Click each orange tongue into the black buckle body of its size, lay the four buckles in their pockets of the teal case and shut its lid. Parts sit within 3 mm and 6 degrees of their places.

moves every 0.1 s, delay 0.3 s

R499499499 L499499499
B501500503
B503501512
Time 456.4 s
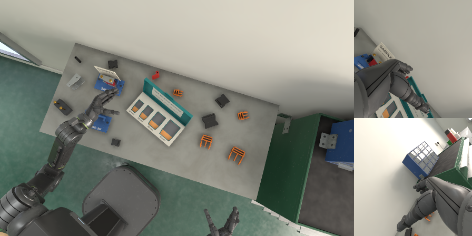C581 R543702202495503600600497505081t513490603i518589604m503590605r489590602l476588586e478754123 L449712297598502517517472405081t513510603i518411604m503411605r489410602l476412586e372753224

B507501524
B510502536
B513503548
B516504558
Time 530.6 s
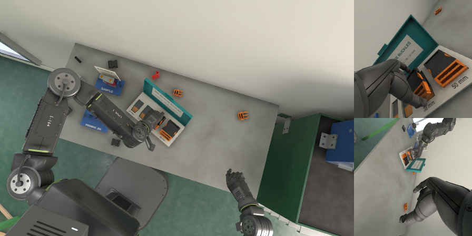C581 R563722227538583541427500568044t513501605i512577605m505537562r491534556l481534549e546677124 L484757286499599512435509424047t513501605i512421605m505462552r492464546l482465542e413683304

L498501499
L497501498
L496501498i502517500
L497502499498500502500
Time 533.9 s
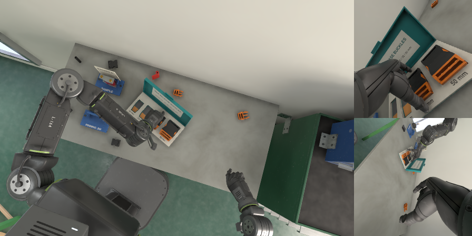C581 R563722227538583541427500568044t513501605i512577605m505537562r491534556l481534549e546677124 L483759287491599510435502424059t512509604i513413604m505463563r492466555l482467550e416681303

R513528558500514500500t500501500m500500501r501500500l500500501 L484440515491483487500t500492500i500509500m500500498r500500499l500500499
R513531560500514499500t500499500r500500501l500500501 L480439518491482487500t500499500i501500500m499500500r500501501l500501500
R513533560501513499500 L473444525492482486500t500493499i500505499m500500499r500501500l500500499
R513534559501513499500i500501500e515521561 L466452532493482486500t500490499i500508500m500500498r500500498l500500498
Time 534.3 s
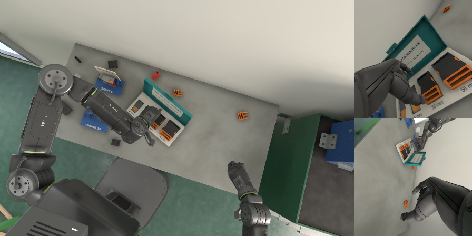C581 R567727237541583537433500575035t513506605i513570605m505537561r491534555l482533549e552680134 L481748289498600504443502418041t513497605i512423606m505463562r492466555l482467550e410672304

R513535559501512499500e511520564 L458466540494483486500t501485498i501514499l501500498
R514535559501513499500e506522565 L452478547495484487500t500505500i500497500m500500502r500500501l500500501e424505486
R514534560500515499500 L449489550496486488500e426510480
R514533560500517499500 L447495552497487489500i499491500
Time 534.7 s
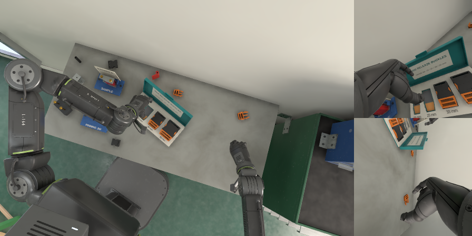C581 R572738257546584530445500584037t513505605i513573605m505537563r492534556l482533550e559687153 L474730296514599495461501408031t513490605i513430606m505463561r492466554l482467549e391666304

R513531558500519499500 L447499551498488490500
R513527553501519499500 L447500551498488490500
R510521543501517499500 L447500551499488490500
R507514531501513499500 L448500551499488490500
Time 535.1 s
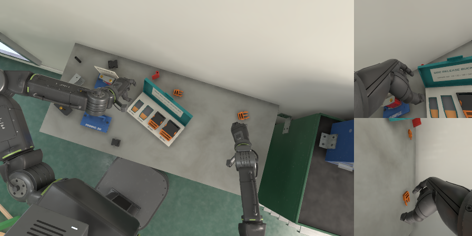C581 R577750276550584522459500591037t513505605i513574605m505537563r492534556l482533550e560694174 L459724312529595494477501403035t513493605i513427606m505463562r492466555l482467550e366669298

R504508518501508499500 L448500551500488490500
L448501551500488490500
L448503550500487489500
L449504549501486489500
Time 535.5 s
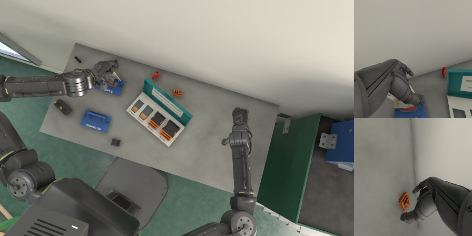C581 R581758291553584512477500597037t513505605i513574605m505537563r492534556l482533550e555702192 L443724329541591496490500400037t513495605i512427606m505463563r492466555l482467550e349676288

L456507542501487489500
L464508534501489491500
L478506521501492494500
hold
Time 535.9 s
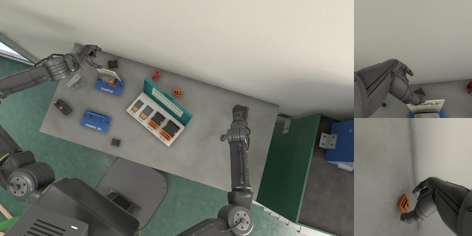C581 R581759294554583511480500598037t513505605i513574605m505537563r492534556l482533550e554703195 L426725346552586502504500400037t513495605i512427606m505463563r492466555l482467550e341679281

L497500502
hold
hold
hold
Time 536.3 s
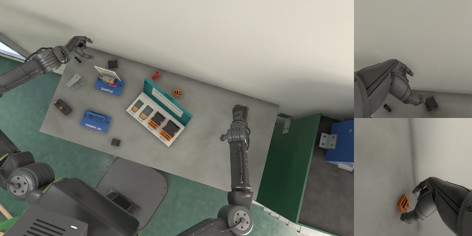C581 R581759294554583511480500598037t513505605i513574605m505537563r492534556l482533550e554703195 L417727356558581508515500401037t513495605i512427606m505463563r492466555l482467550e339681279

hold
R501499498 L501499498
L502499498
R502499498
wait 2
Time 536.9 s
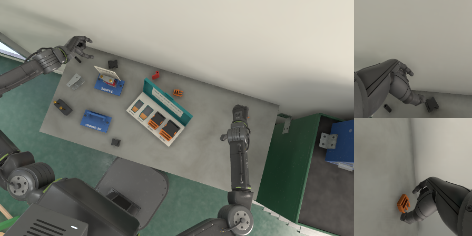C581 R581759294554583511480500598037t513505605i513574605m505537563r492534556l482533550e554703195 L417727356558581509515500401037t513495605i512427606m505463563r492466555l482467550e339681279

hold
R499506498t500501500i500497500
R500511498t500507500i500492500
R500512498t500511500i500487500
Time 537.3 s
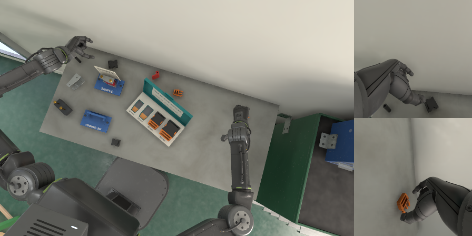C581 R582759293554583511480500598037t513505605i513574605m505537563r492534556l482533550e554703195 L417727356558581509515500401037t513495605i512427606m505463563r492466555l482467550e339681279

R500507498t500510500i500488500
Rt500509500i500495500
Rt500499500
Rt500503499i500494499m500500499r500500499l500500499
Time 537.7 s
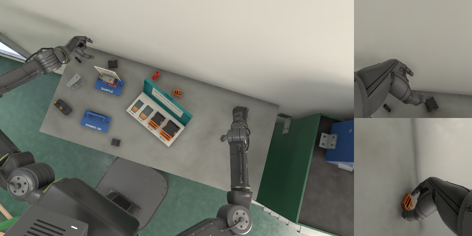C581 R582762293554583511480500598025t513513605i513564605m505537563r492534556l482533550e554704195 L417727356558581509515500401037t513495605i512427606m505463563r492466555l482467550e339681279

Rt501508498i501488497m500500497r500500497l500500498
Rt501511498i502487497
Rt501514497i502487497m500500497l501500498
Rm500500497r500500498l501500498
R499498498r500500498
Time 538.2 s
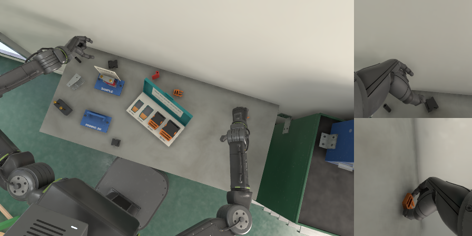C581 R582762293554583511480500598021t513515604i513560605m505537561r492534554l482533549e553704195 L417727356558581509515500401037t513495605i512427606m505463563r492466555l482467550e339681279

R493489496500496500500t501513498i501487497m500500497r500500498l500500498
R484478494500491500500e508485489
R474463490500485500500m500500498r500500498l500500498
R465452487500480500500m500500498r500500498
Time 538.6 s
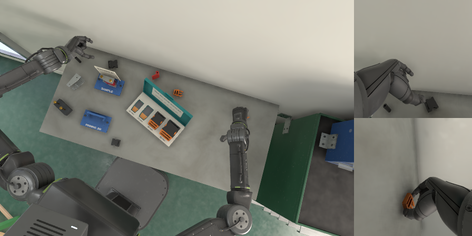C581 R582762293554583511480500598020t513516604i513560605m505537558r492534552l483533547e554704195 L417727356558581509515500401037t513495605i512427606m505463563r492466555l482467550e339681279

R460444484500478500500 L500499498
R458442484500476500500
R455444483500475501500m500501498r500501499l500501499
R453449483499474501500
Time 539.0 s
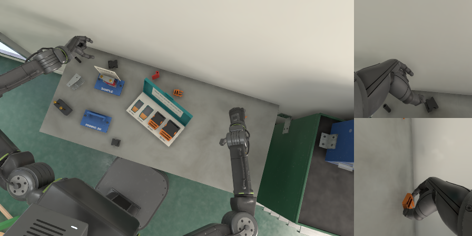C581 R575752291553583518468500595020t513515604i513559605m505537555r492533549l482533545e557698189 L417727356558581509515500401037t513495605i512427606m505463563r492466555l482467550e339680279

R449457481499474501500
R446466481500474501500
R443477480500474501500r500501499l500501499e502490489
R440486479500474501500
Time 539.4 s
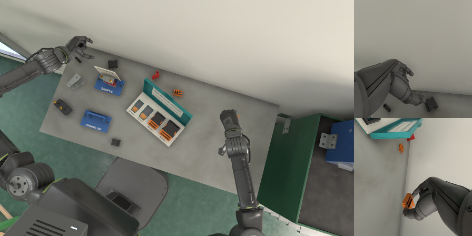C581 R560734286546583532443500582020t513515604i513559605m505538553r492534548l482534544e560690181 L417727356558581509515500401037t513495605i512427606m505463563r492466555l482467550e339680279

R438493478499474500500
R437496478499474500500
R436498479500474501500r499501500
R437500479500474501500
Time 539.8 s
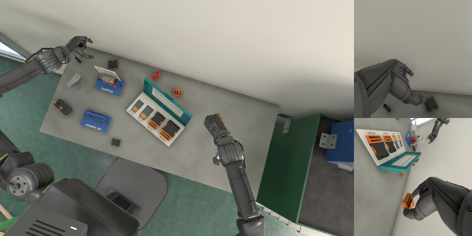C581 R542725281535583543422500563021t513515604i513559605m505538552r492535547l482535543e561686177 L417727356558581509515500401037t513495605i512427606m505463563r492466555l482467550e339680279

R439503479500473501500
R442506480499473501500e498506514
R447511482499474501500e498508515
R451516484500474501500e497510517
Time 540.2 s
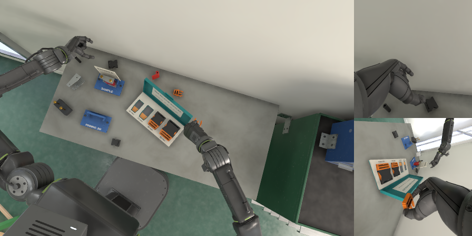C581 R521724274522583552408501539020t513515604i513559605m505538552r491536547l482535543e561687176 L417727356558581509515500401037t513495605i512427606m505463563r492466555l482467550e339680279

R457523485500474501500
R462528487500474500500
R468533488500474500500
R471536490500474500500
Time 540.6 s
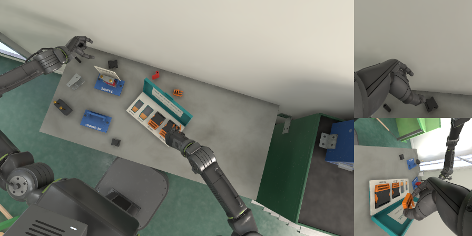C581 R503728269506583555401501510020t513515604i513559605m505538552r491536547l482535543e560689181 L417727356558581509515500401037t513495605i512427606m505463563r492466555l482467550e339680279

R473537490500474501500
R473538491500475501500
R473538491500475500500
R474538491500475500500e485521525
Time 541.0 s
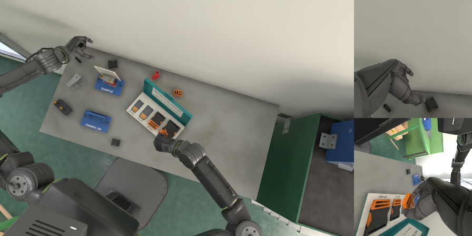C581 R491738265490583555402501481021t513515604i513559605m505538552r491536547l482535543e558696187 L417727356558581509515500401037t513495605i512427606m505463563r492466555l482467550e339680279

R475536491500476500500
R476534492500477500500
R480528493500481500500
R485521494500486500500
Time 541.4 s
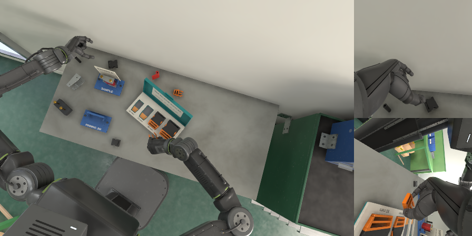C581 R482751263474583549412500453020t513515604i513559605m505538552r491536547l482535543e554704194 L417727356558581509515500401037t513495605i512427606m505463563r492466555l482467550e339680279

R491512496500492500500
R496505497
hold
hold
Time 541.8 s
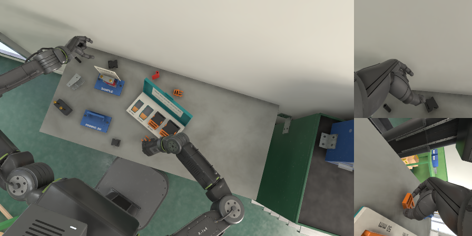C581 R475760260464583542424500435020t513515604i513559605m505538552r491536547l482535543e549710201 L417727356558581509515500401037t513495605i512427606m505463563r492466555l482467550e339680279

hold
Rt500507499i501493499 L501507500
R500499499t501500500i500499500 L502516501
Rt500499500i500501500 L504526501
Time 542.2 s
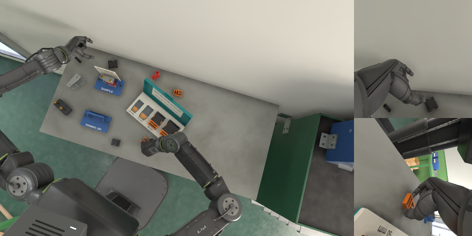C581 R473762260462583541427500432021t513515604i512559605m505538552r491536547l482535543e548711202 L417727356558581509515500401037t513495605i512427606m505463563r492466555l482467550e339680279

Rt500499500i500502500 L507531500
Rt500498500i500502500 L509534498
R501498499500500499500t500497500i500502500 L511535497e514501515
R506492496499503498500t500492500i500509500m500499504r500500501l500499503 L512535495e516503515
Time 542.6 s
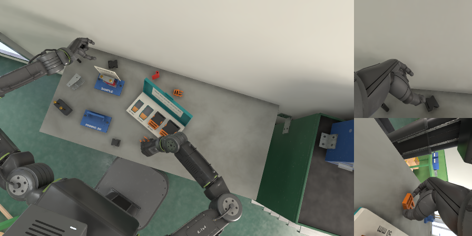C581 R473762260462583541427500432023t513514604i512561605m505538552r491536547l482535543e548710202 L418733356558581509515500401037t513495605i512427606m505463563r492466555l482467550e340680280

R512484493497508497500t500488500i500514500m500498506r500498505 L513533494e516502515
R520475490495513496500t500485500i500518500m500499507r500499504l501498505 L512530493
R527469488493517495500t500484499i500518499m500500505l500500503 L512526493
R531468486491520494500m500500504r500500502l500500502 L510522493
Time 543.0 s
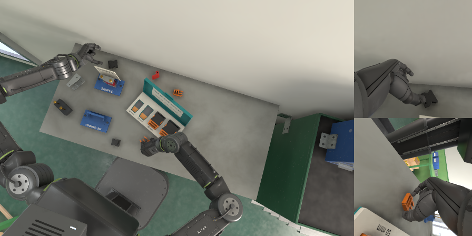C581 R474761260464584541426500433031t512508605i512567605m505537555r491536548l481534544e548710202 L421745356558581509515500401037t513495605i512427606m505463563r492466555l482467550e344681285

R531470486490521494500l500500501e518472474 L508519494
R527476487491519496500r500500502e513477478 L507516495
R522482489492515497500l501500501e510481482 L506514496
R514489493495509498500r500500502 L504510497
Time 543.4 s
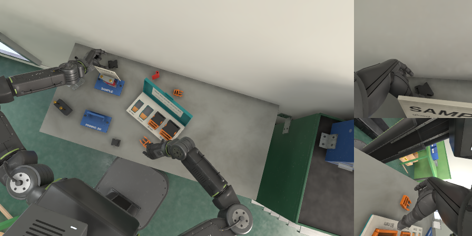C581 R483752256477589540414500449058t512491604i512588604m505536561r491534552l481534548e554703195 L425754354558581509515500401037t513495605i512427606m505463563r492466555l482467550e348683288

hold
R503498498l500500501
hold
Rl500499501
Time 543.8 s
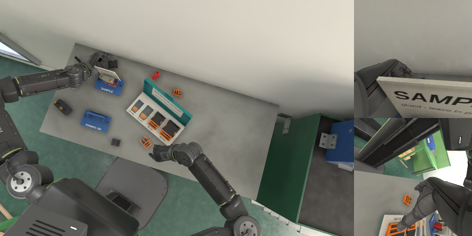C581 R490746253486593535407500463059t512490603i512588604m505536562r491534554l482534549e558696188 L427758353558581509515500401037t513495605i512427606m505463563r492466555l482467550e351685290

hold
R500500499499502500500 L501502499t500494500i500504500
R501500499496505499500 L501508499t500489500i500510500
R502499499493510498500 L500511498t500488500i500510500
R503499499489514497500 L500509498t500490500i500510500
R504499499487517497500 Lt500496499i501504499m500500499
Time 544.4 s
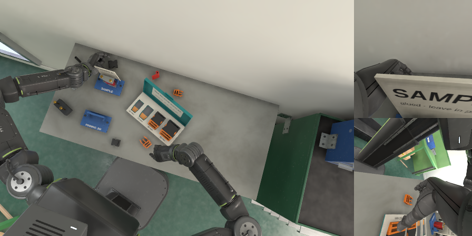C581 R491746253487593535407500464059t512490603i512588604m505536562r491534555l482533550e558695188 L427759353558581509515500401036t513494605i512428606m505463563r492466555l482467550e351685290

R504500499486518497500 Lt500492498i501509498m500500497r500500498l501500498
R505500499485518497500 L500500499t500488497i501513497
R505499499485518498500 Lt500490498i501510498m500500497r500500497
R506499499485519499500 Lt500492499i501509499m500500497l500500498
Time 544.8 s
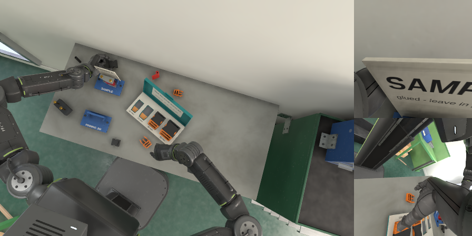C581 R492746252494596526403500477059t512490603i512588604m505536562r491534555l482533550e558694189 L427762353558581509515500401021t513483605i513437606m505463562r492466555l482467550e352687291

R508499499485519500500 Lt499497500i500504500r500500498
R509500498485519501500 Lm500500497r500500498l500500498
R510501497485518502500e501495499 Lt499495499i500505499r500500498
R511501497485518503500 L498493500t500493499i501506499m500500498l500499498
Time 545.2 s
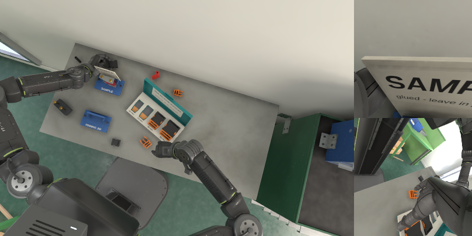C581 R494746252500599512400500495059t512490603i512588604m505536562r491534555l482533550e558693191 L427762353558581509515500401020t513483604i513438605m505463559r492466553l483467548e352687291

R512501497485519504500 L495481501t500492499i501508499m500500498r500499498
R513500497485519504500 L491464503t500496499i501504499
R514501496486519505500 L488447505
R514501496486518505500 L487436503500501500500m500500501r499499500
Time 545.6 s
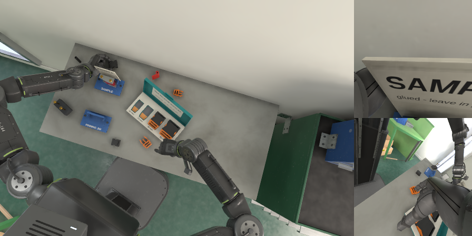C581 R497746251498600492402500519059t512490603i512588604m505536562r491534555l482533550e558691190 L427762353558581509515500401020t513483604i513438605m505463556r492467550l482467545e352686291

R514501496486518506500 L488430500500503500500t500494499i500505499
R513501497486518507500 L497432489500506499500t501492499i500507499m500499500r499499499
R513501497487519508500 L509440474500510499500t501491499i501508499m500499499l500499499
R513501497488519509500 L523454460501513499500t501490499i501510499m500499498r500499498
